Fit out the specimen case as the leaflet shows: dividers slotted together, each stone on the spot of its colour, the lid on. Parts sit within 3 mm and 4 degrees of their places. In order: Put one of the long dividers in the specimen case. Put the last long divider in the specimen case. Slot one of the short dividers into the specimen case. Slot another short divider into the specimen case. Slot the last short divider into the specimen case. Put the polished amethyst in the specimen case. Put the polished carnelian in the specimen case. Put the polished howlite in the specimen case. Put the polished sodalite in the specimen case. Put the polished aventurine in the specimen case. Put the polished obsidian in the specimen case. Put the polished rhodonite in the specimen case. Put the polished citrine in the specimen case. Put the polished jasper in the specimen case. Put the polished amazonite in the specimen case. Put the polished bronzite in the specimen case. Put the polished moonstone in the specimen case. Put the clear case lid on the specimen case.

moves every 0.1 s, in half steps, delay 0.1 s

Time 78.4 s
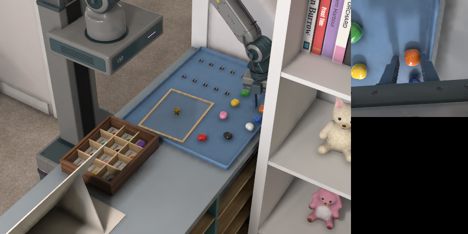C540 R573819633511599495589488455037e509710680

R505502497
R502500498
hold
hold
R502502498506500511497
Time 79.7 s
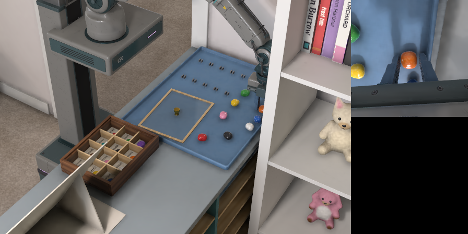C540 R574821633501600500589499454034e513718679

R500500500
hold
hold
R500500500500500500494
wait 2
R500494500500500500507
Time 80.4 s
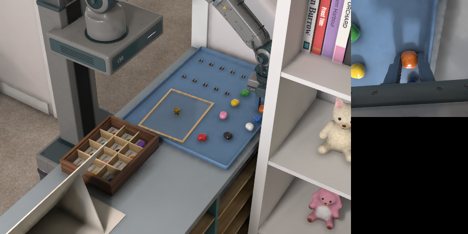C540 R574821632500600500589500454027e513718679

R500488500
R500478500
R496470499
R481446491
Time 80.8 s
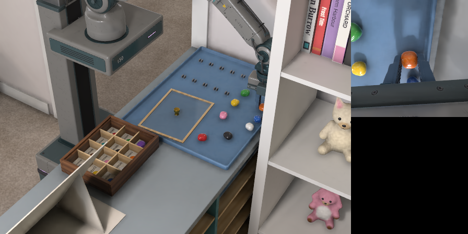C540 R574817633500600500589500454028e512716679

R461426479
R433430464500502500500
R413452452e445444478
R402474446502502502500
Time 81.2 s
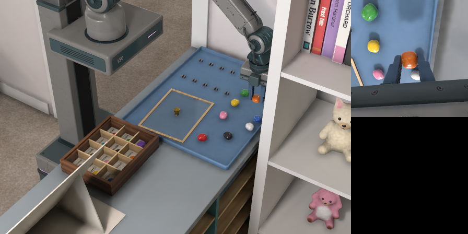C540 R559804625501600500588499453028e504704678

R398484445
R398492447500502500500
R396496445500504500500
R396498445
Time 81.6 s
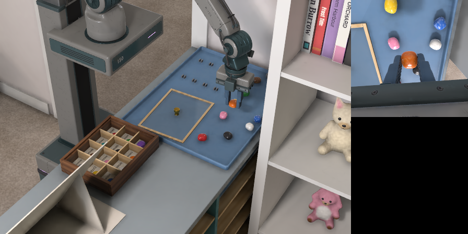C540 R538802613500600500587500452028e493697672

R398500445500502502500
R398500445500502502500
R396500445500504500500
R396500445500504500500
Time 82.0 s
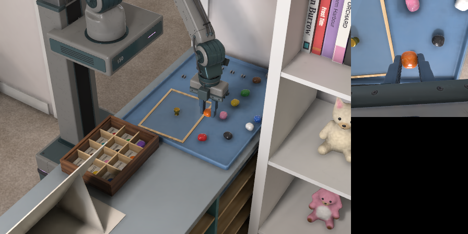C540 R520803604500600500587500450028e484694666

R396500445
R398500445500502502500
R398500445
R396500447500504500500
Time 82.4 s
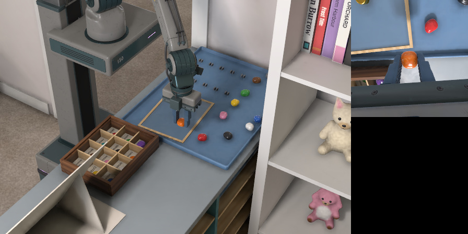C540 R496802591500600500586500449028e475693660

R396502445500504500500
R398502445
R400504445500502500500
R407506451
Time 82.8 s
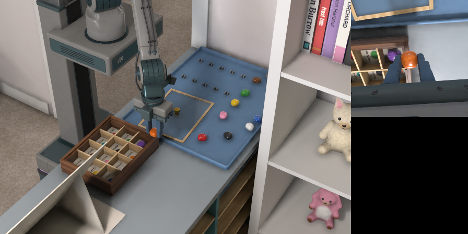C540 R476803580500600501585500447028e465695653

R418512457
R443514469
R465514481
R485510493
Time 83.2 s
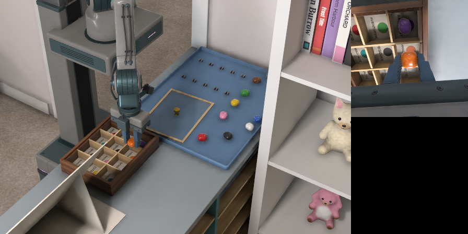C540 R465806575500600501585500447028e459698647

hold
hold
hold
hold
R500508500
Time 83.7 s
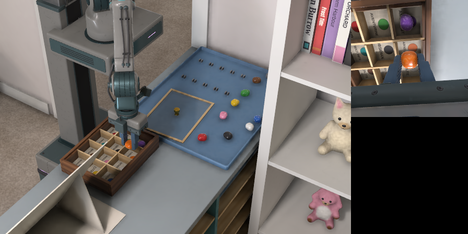C540 R465806574500600501585500447028e459699647

R500520500
R500532500500502500500
R502540500
R502540500
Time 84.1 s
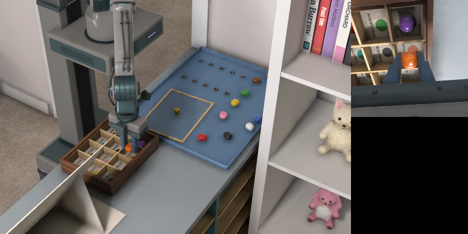C540 R465812574500600501584500446028e459702645

R500536500
R498526500
R500518502
hold
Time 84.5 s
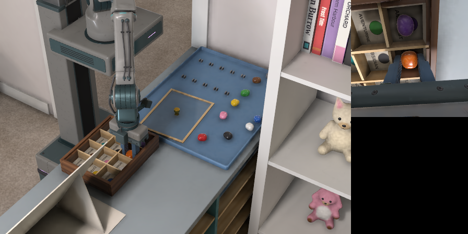C540 R465818574500600501584500446028e460705643

R500504500
R500500500
hold
R500500500500500500510
R500500500500500500504
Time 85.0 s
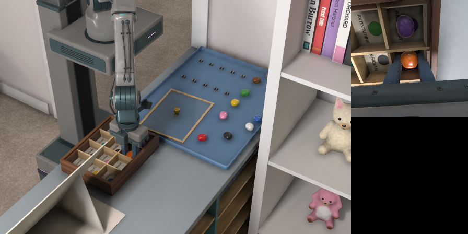C540 R465818575500600501584500446028e460705643

hold
hold
hold
hold
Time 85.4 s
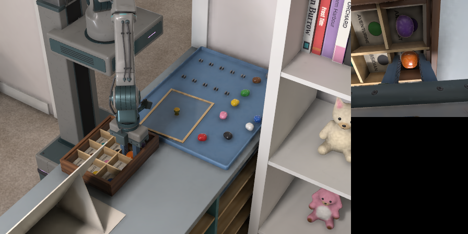C540 R465818574500600500584500446032e460705643

hold
R500488500
R500472500
R500450500
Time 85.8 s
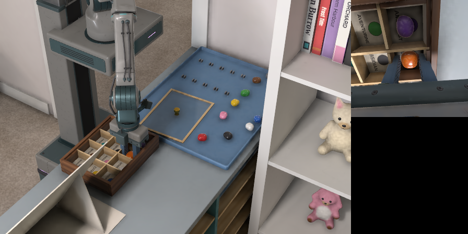C540 R465817574500600501584500446032e460704644

R506438503500498500500
R534440512500492500500
R570450527500484500500
R595468535500474500500
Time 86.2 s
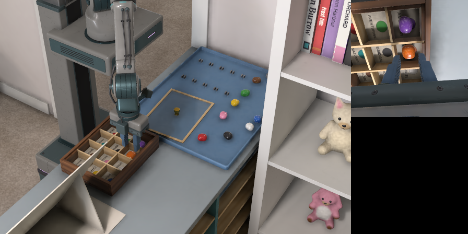C540 R469806576500600500586500449032e462697649

R603482539500466500500
R605492539500460500500
R607498539500460500500
R607500539500460500500
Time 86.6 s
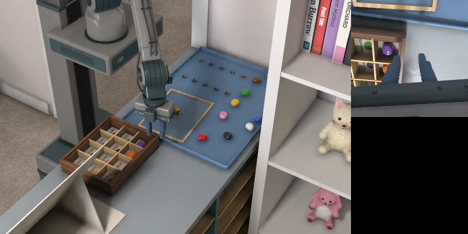C540 R493802585500600500597500475032e470695654

R605500539500460500500e532506512
R605500539500460500500
R605500539500460500500
R607500539500460500500
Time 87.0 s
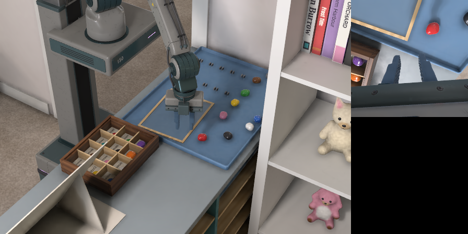C540 R511802592500600500600500499032e477697657

R606500541500460498500
R607500539500460498500
R605500539500460500500
R605504539500460500500
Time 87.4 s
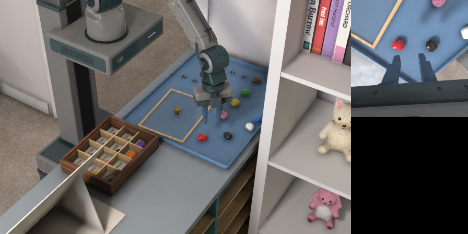C540 R536802601500600500595500531032e486702660

R605506539500462500500
R597512536498468498500
R587516534500476498500
R561520523
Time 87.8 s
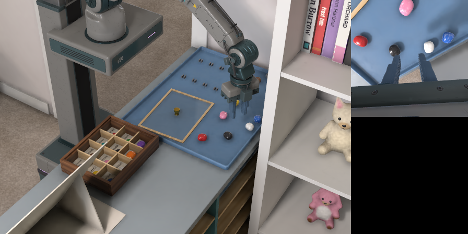C540 R554804608500600500586500551032e495710661

R534520512500496500500
R511514504
hold
hold
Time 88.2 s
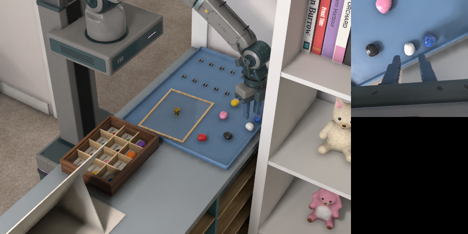C540 R560807610500600500584500554032e498713662

hold
R500516498500498500500
R500534498
R500552498500498500500
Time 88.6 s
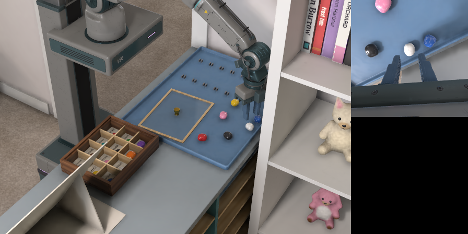C540 R560810610500600500584500555032e499715661

R500556498500498500500
R500550500
R500536500
R500518500
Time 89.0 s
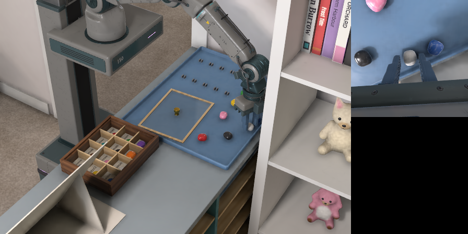C540 R560820610500600500583500555032e501720659

hold
R500500500
R500498500500500500488
hold
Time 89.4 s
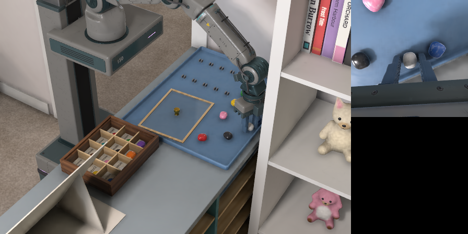C540 R560821610500600500583500555023e501721659

R500500500
hold
R500500500500500500495
R500500500
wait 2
R500494500500500500507
R500488500
R500478500
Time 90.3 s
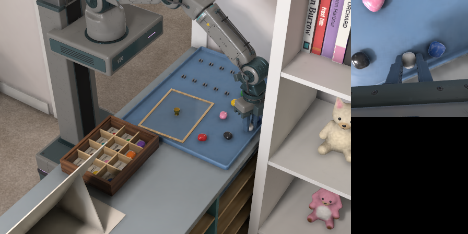C540 R560820610500600500583500555023e501720659

R496468499
R479446490500504500500
R459426480500512500500
R430432469500522500500
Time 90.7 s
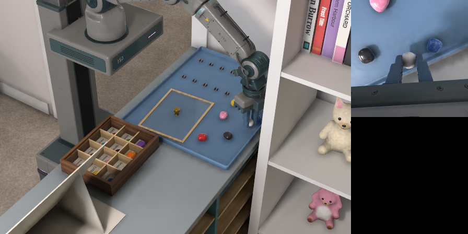C540 R558812609500600500584500554023e497713660

R410452459500532500500
R397474453500536500500
R393484450502536500500
R393492450502536500500
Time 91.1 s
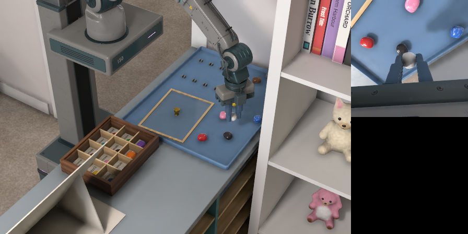C540 R537803599500600500595499531023e487703658

R393496450500538502500
R393500452500538502500
R393500452500536500500
R391500450500536500500
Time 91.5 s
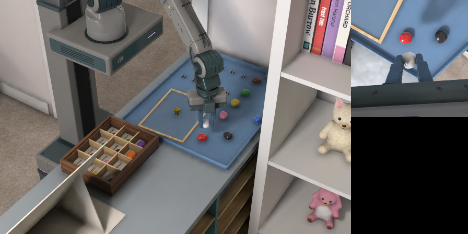C540 R518802590500600500600500508023e478700655

R391500450500538500500
R393500452500538502500
R393500452500536500500
R393500450500536500500
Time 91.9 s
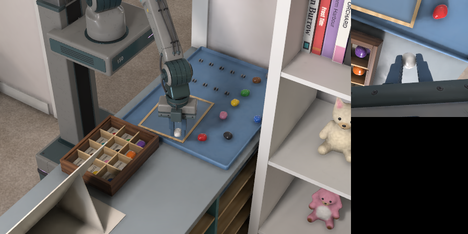C540 R496803580500600500598500482023e469699651

R393500450500538500500
R395502451500538500500
R395504453500534500500
R400508456500526502500
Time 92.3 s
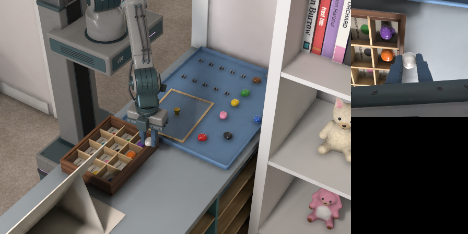C540 R472803569500600500589500454023e461702645

R414512460500520502500
R440516473
R462514483500504500500
R485510493
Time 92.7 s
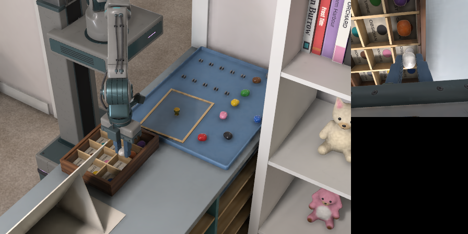C540 R459805563500600501585501447023e455706640

hold
hold
hold
hold
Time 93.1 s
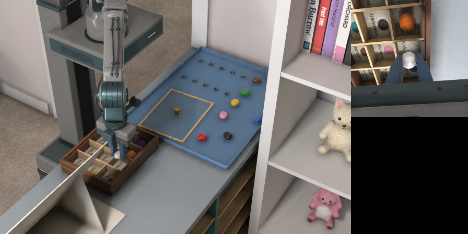C540 R458806563500600501584501446023e455707640

hold
R500508500
R500520500
R500534500e494514489
R500540500
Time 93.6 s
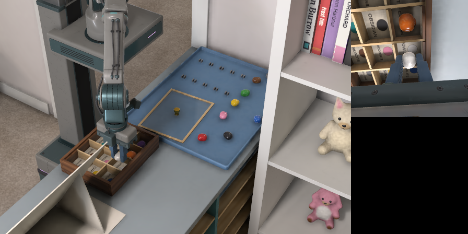C540 R458811563500600501584501446023e455708639

R498540500
R500536500
R500526500
R500516500
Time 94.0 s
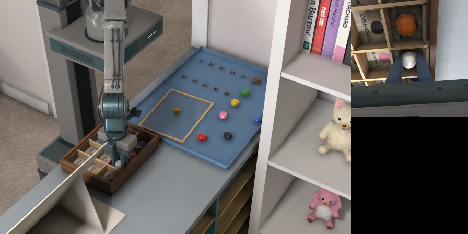C540 R458818562500600501584501446023e455712637

R500508500
R500504502
hold
hold
R500500500500500500510
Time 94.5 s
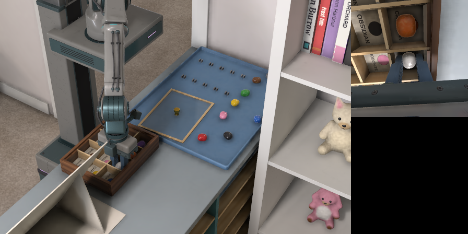C540 R458818563500600501584501446023e455712636

R500500500500500500504
hold
hold
hold
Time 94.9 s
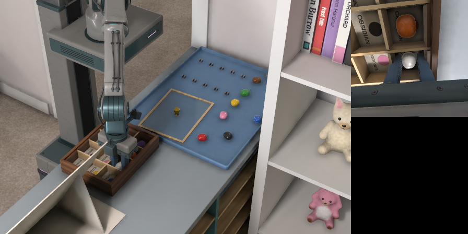C540 R458818563500600500584501446027e454712636

hold
R500488500
R500472500
R500450500
R506438503500500500506
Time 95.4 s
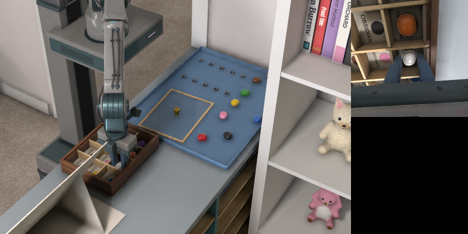C540 R458813563500600501584501446027e454710638

R532440516500496500500
R563452532500490500500
R588468544500480500500
R597482550500474500500
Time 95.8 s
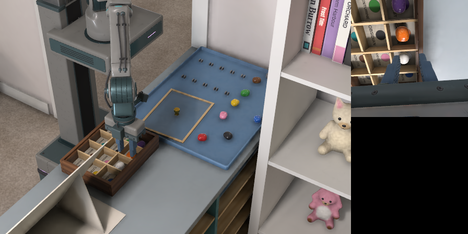C540 R471803569500600500589500455033e459702644

R600492553500470500500
R602496553500468500500
R600498553500466500500
R601498551500466500500
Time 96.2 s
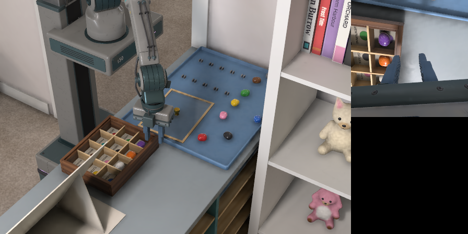C540 R491802580500600500597500476033e467698651

R602500553500468500500
R602500553500468500500
R600500553500468500500
R600500553500468500500
